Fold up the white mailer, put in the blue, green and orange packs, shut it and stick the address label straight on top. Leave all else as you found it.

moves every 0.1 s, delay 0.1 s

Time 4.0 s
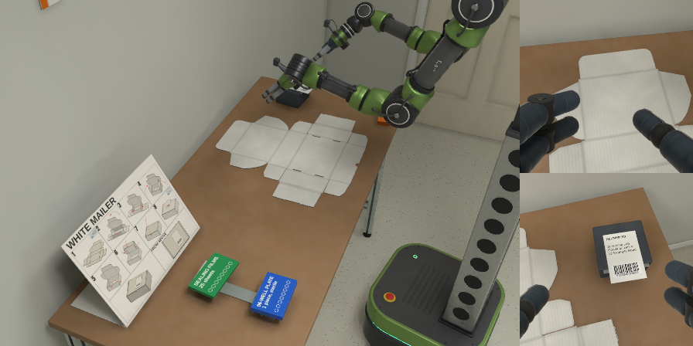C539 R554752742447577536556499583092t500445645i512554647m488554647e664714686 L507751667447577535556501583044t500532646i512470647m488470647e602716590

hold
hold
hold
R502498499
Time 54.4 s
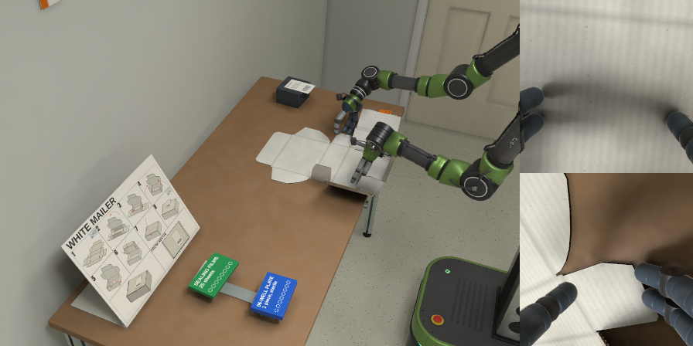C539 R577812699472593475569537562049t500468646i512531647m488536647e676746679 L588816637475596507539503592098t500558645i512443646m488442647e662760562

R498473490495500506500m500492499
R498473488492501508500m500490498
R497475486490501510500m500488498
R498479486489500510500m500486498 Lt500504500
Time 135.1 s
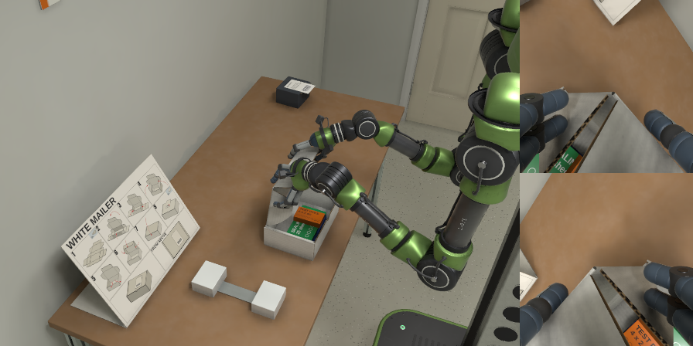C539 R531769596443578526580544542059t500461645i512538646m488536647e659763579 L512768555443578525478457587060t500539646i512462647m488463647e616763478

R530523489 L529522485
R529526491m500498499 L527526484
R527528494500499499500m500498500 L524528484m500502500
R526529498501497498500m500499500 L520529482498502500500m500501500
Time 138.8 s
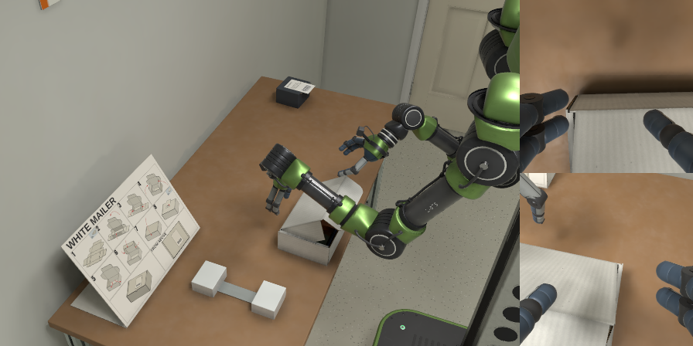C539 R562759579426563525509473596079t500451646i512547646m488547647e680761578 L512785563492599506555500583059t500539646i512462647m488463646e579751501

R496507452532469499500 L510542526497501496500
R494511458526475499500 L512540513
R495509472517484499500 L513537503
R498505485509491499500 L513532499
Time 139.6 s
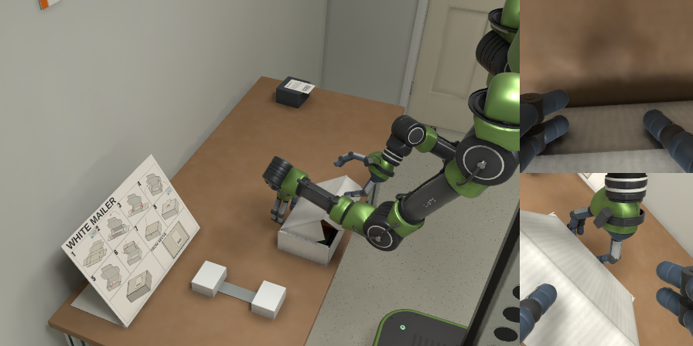C539 R560762564420556520478442578079t500451646i512547646m488547647e675761582 L518804570495600503556500583059t500539646i512462647m488463646e581751503

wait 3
Lt500500499
L502499499
hold
Lt500501500
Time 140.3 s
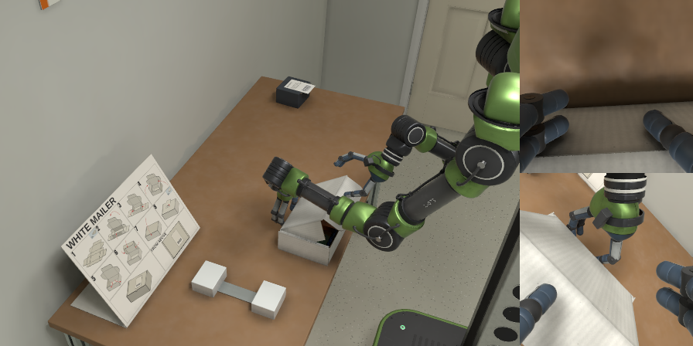C539 R560762564420556519478442578079t500451646i512547646m488547647e675761582 L518804569495600503556500583059t500538645i512462647m488463646e581751503

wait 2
R503509497500500499500
R506519495501499498500
R508527494501498497500
R507530495501498497500
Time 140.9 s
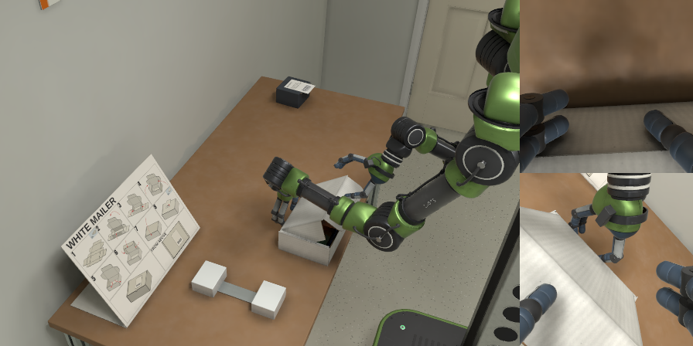C539 R561766563420557519477442578079t500451646i512547646m488547647e678761583 L518804569495600503556500583059t500539645i512462647m488463646e581751503

R502528498500498497500 Lt500500501
R497527501
R491525504498500498500
R488523507497501499500
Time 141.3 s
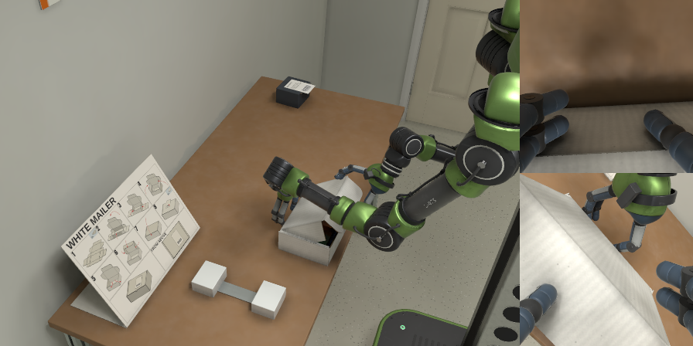C539 R561775563422560518474443577079t500451646i512547646m488547647e680761583 L518804569495600503556500583059t500539646i512462647m488463646e581751503

R486522509494504499500
R488521510490506499500
R494523507488508500500
R502524504487509500500t500501500
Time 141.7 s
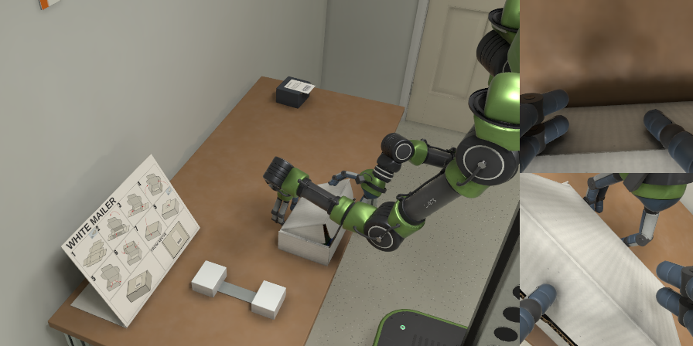C539 R557783565424563516476450583080t500451646i512547646m488547647e679761581 L518804569495600503556500583059t500539646i512462647m488463646e581751503

R509523500490508501500 Lt500500499
R514521497493507501500
R517516494496504501500
R520513491t500502500m500498500
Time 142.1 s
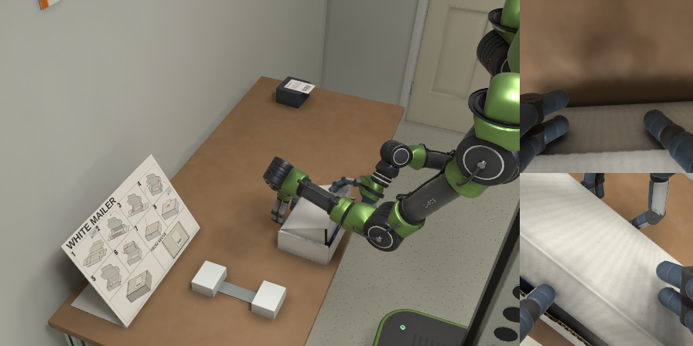C539 R560790565425564516484459590082t500450645i512547646m488550646e685759582 L518804569495600503556500583059t500539645i512462647m488463646e581751503

R519512491
R516515492t500503500i500497500
R512517494t500499500i500501500
R508518496t500499500i500501500m500496500
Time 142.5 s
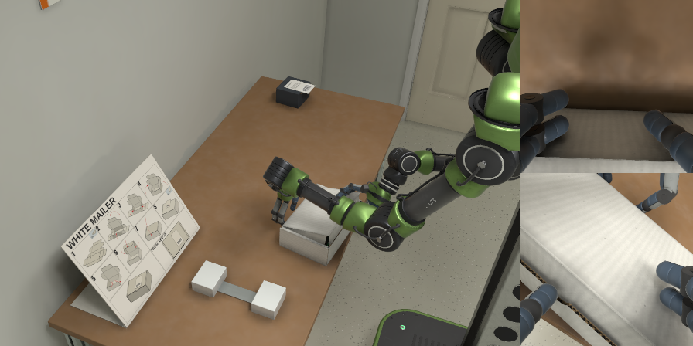C539 R565795563425564516485460590079t500452645i512546646m488550646e690758584 L518804569495600503556500583059t500539645i512462647m488463646e581751503

R505516498t500499500
R503515499m500495500 L500496500
R502510499 L499483500501501502500
R502503499m500495501 L497467500503501504500
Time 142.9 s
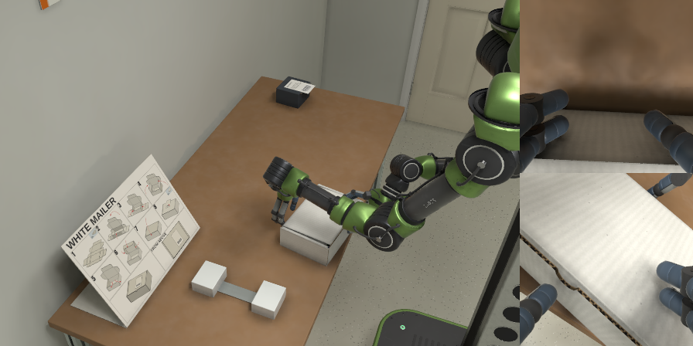C539 R566800563425564516485460590080t500451645i512548646m488550646e691757585 L518803569495600503556500583059t500539645i512462647m488463646e581751503

R505488497m500494501 L497452495506499507500
R509473498 L499444488510496509500
R514459505502502503500m500498500 L505442473515492512500
R519453516506503506500m500502500 L510445460519489514500
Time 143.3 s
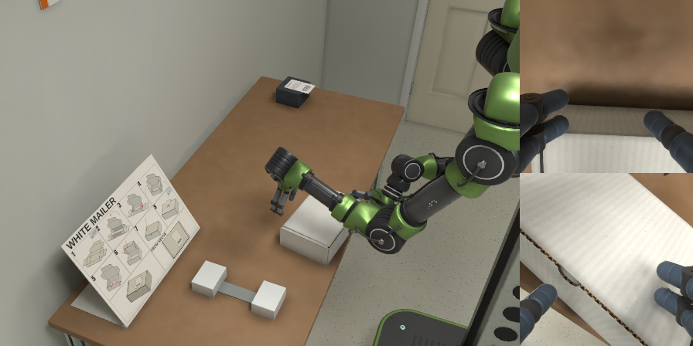C539 R568796562425564515485460590078t500451645i512548646m488545647e693756586 L517788568487599511554498584059t500539645i512462647m488463646e585754498

R524454528509504510500 L512454457519488513500
R525458536511505512500m500503500 L511464462516489511500
R523466536511505512500 L508478476510493506500
R518474531510504509500 L504489489505496503500
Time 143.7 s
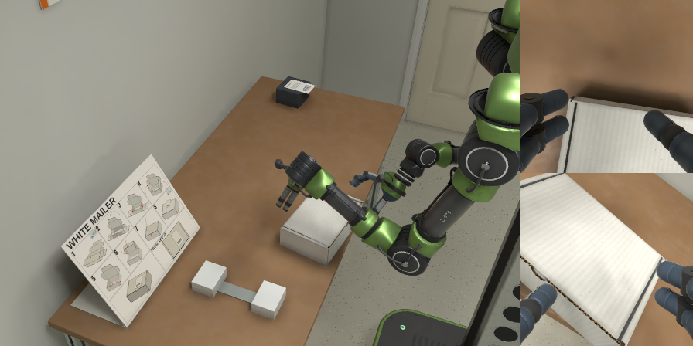C539 R576781571419554524493451587079t500451645i512548646m488547647e706751585 L520773555470591528544488589059t500539645i512462647m488463646e598760487

R511484520506503506500
hold
hold
hold
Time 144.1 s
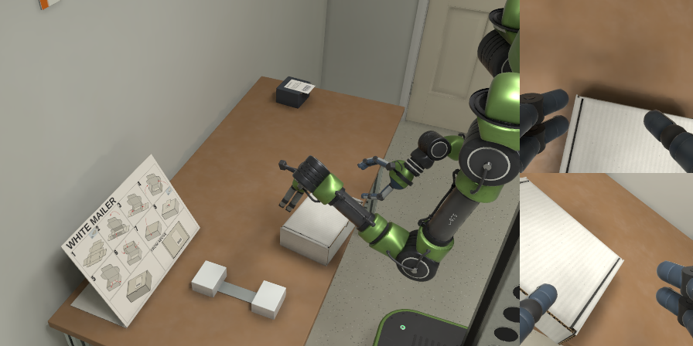C539 R579776578417547530499445583079t500451645i512548646m488548647e711748584 L520771554469590529543486589059t500539645i512462647m488463646e599761486

hold
R499510490502500498500t500504500i500495500m500497500 Lt500496500i500504500m500504500
R497522480504500496500t500512500i500488500m500489500 Lt500488500i500512500m500512500
R494534469505499494500t500512500i500488500 Li500512500m500512500
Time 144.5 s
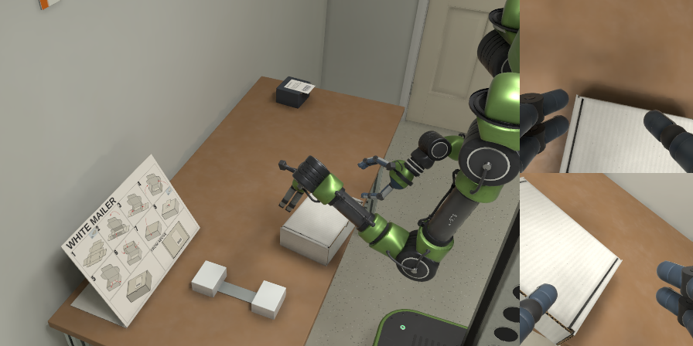C539 R579777577417547531499444583075t500453645i512545646m488546647e709749588 L520771554468590529543486589056t500537645i512464647m488464646e599761486

R493541465505499493500t500510500i500494500m500489500 Lt500488500i500512500m500512500
R491544470505499494500i500495500m500495500 Lt500498500i500502500m500502500
R490542479t500501500i500499500m500499500 Lt500493498i500506498m500506498
R486532492502500497500t500505499i500495500m500496499 Lt500499500i500502500m500501500
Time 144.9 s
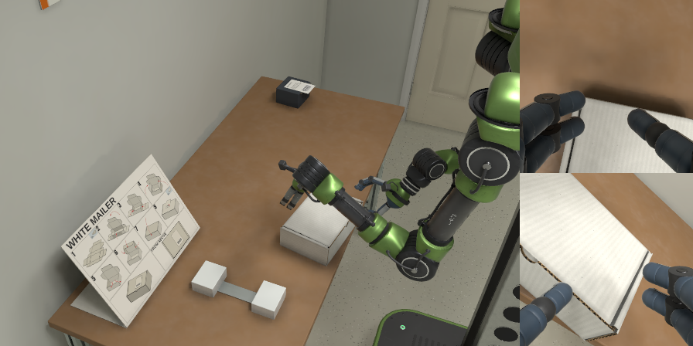C539 R576791567420551533494439579054t500465646i512536646m488535647e698753596 L520772554469590529543486589033t500526645i512475647m488475647e599761486

R482521501t500501500i500498500m500498500 Lt500494499i500506499m500505499
R478510508t500506499i500496499m500495499 Lt500500501i500502501m500501501
R476504510t500499500i500499500m500499500 Lt500497500i500503500m500502500
R475501511m500501500 Lt500491497i500507498m500507498
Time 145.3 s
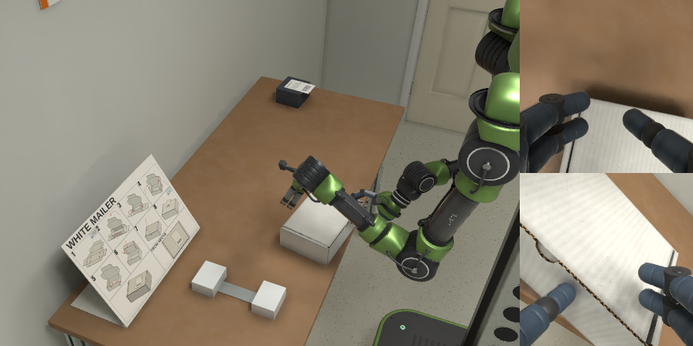C539 R570798567421552534493438578047t500468645i512532646m488532646e693756591 L520771554468590529543486589026t500522645i512479646m488479646e599761486

R474500511t500497501 Lt500501500i500499500m500500501
R475500512t500498501m500501500 Lm500498501
R477499511 Lt500505502
R484499507
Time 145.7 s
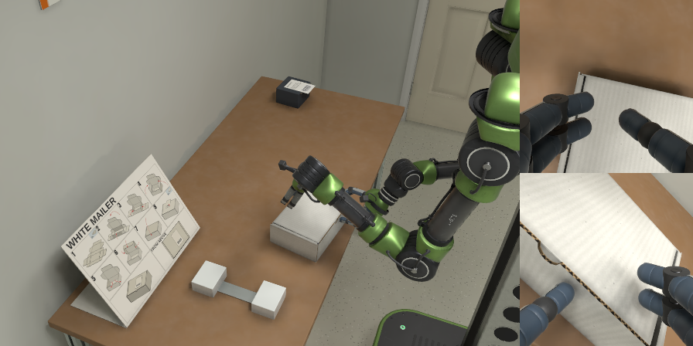C539 R561799571421552534493439579051t500465646i512533646m488533647e687759585 L520772554469590529543486589024t500521644i512480646m488480646e599761486

hold
R497499501
Rt500501500
hold
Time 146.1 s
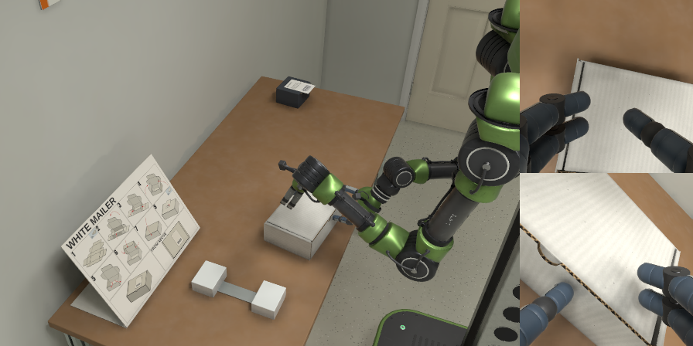C539 R558798572421552534493438579051t500465646i512533646m488533647e685759584 L520772554469590529543486589026t500522645i512479646m488479647e599761486

Rt500501499
R506494502
R515485506t500501499
R524475513t500501500
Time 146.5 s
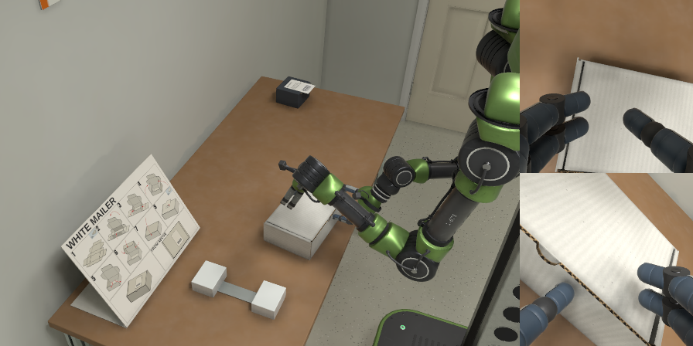C539 R559797573421552534493438579050t500466645i512533646m488533647e687759584 L520772554469590529543486589026t500522645i512479646m488479647e599761486

R530468522
R532465534 L499499494500502500500
R531464548501500501500 L495499483500506500500
R523471556502499501500 L492500475500509500500
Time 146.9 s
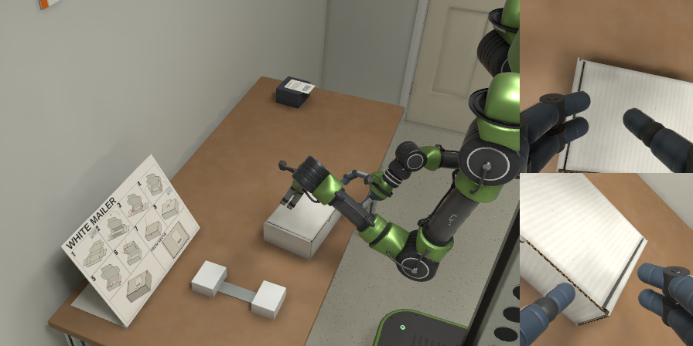C539 R569786583421552533493439579050t500466645i512533646m488533647e697755580 L520771552469590530545486588026t500522645i512479646m488479647e599760486

R512481557503499501500t500499500 L491500471500510500500
R500493554505499500500 L492500476500508500500
R491501553505499500500
R486506553506498500500
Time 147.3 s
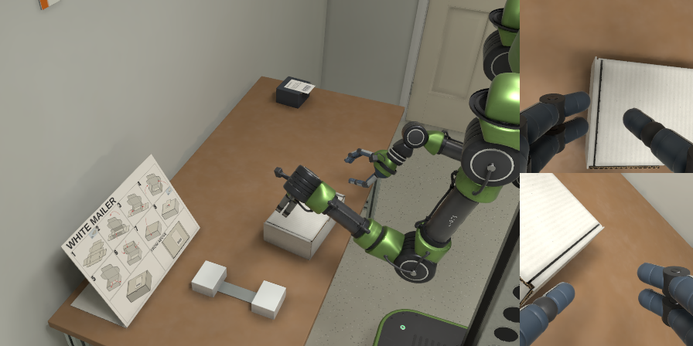C539 R570782602420550534492435576050t500466645i512533646m488533647e693756566 L517772544472590533553486584026t500522645i512479646m488479647e597760485

R485508554506498500500
R486508554506498500500
R487507552505499500500
R487506552505499501500
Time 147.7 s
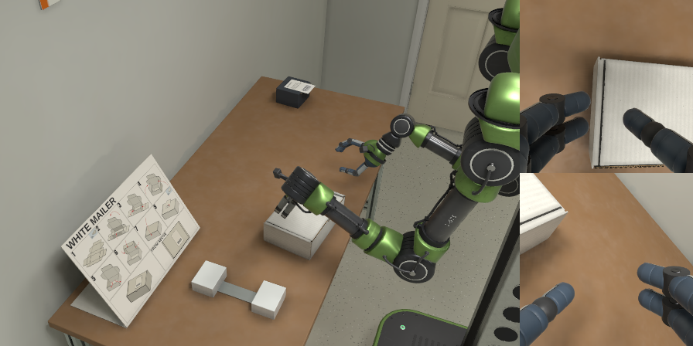C539 R565784620419548535490431571050t500466645i512533646m488533647e679760566 L517772544472590533553486584026t500522645i512479646m488479647e596760485

R487506555505498501500
R487505556505498500500
R489504554505498500500
R490504553504498500500
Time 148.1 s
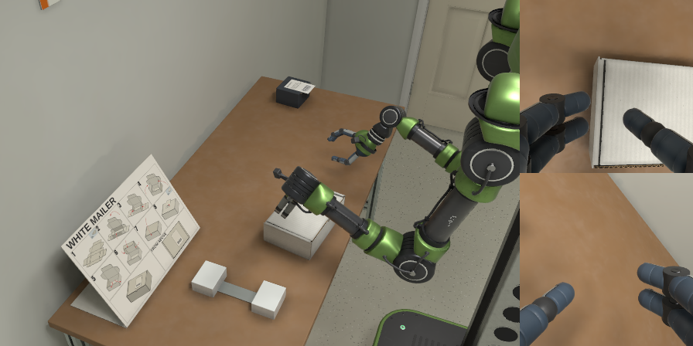C539 R560786638418545535489427567050t500466645i512533646m488533647e667762573 L517772544472590533553486584026t500522645i512479646m488479647e596760485

R490504557504498500500
R491503558505498501500
R492502554
R494501553504499501500
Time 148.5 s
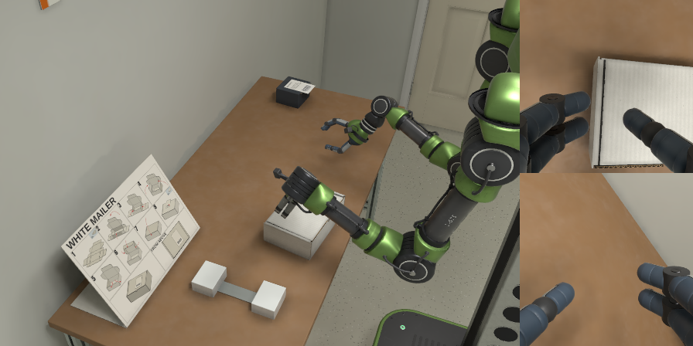C539 R556788657416542535488424563050t500466645i512533646m488533647e656763583 L517772544472590533553486584026t500522645i512479646m488479647e596760485

R494501557505498501500
R495500559505498501500
R496500556505498501500
R498499555504499500500
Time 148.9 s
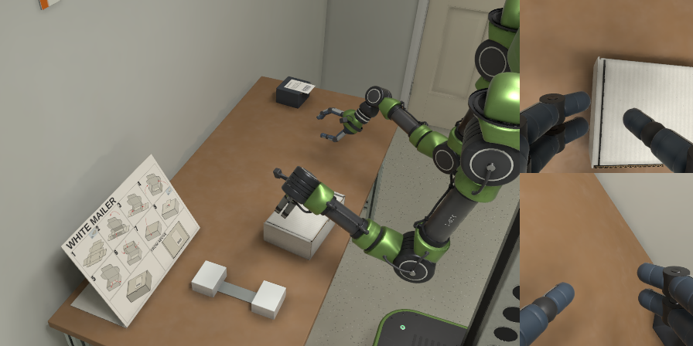C539 R554788676415539535487420559050t500466645i512533646m488533647e648761596 L517772544472590533553486584026t500522645i512479646m488479647e597760485

R499499558504499501500
R499498564505498501500
R501497570506498501500
R502497566506498501500
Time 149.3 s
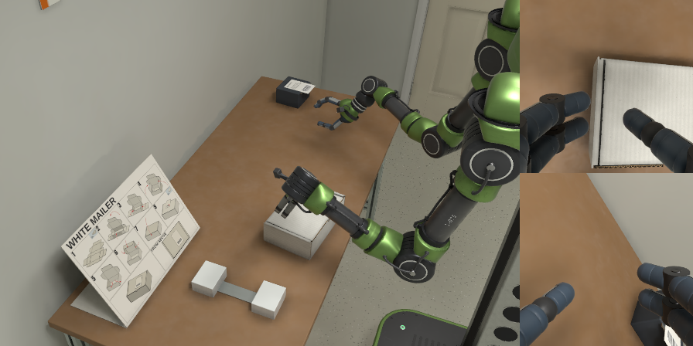C539 R553788697413536535487417554050t500466645i512533646m488533647e641755612 L517772544472590533553486584026t500522645i512479646m488479647e597760484

R502496555
R502497538503499501500
R502497520
hold
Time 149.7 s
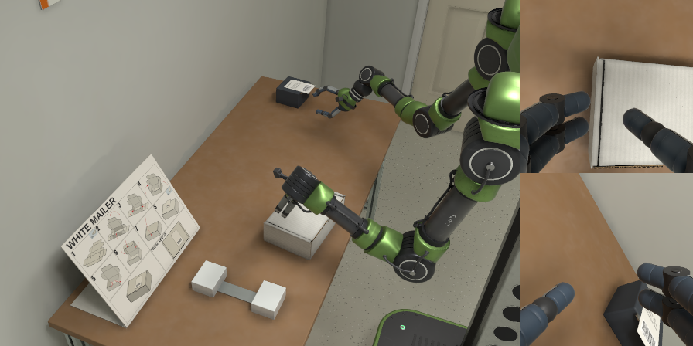C539 R553788712412534534487415551050t500466645i512533646m488533647e638748624 L517772544472590533553486584026t500522645i512479646m488479647e597760484

hold
hold
hold
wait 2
R500498498
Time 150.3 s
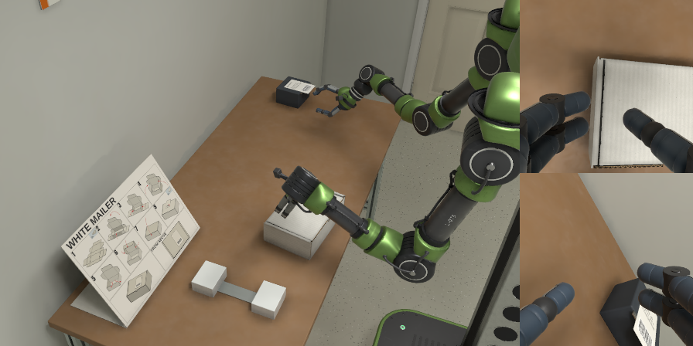C539 R553788713412534535487415551050t500466645i512533646m488533647e638748625 L517772544472590533553486584026t500522645i512479646m488479647e597760484

hold
hold
R500498498
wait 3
B501496500
B504486499
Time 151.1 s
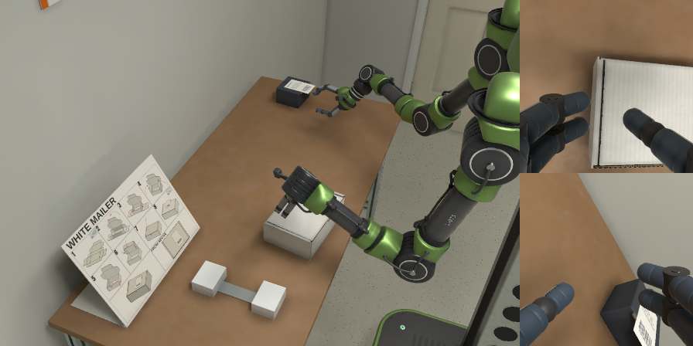C539 R553787713413534535487415551050t500466645i512533646m488533647e638748625 L517772544472590533553486584026t500522645i512479646m488479647e597760485

B508473499
B512461499
B514451498
B516446498
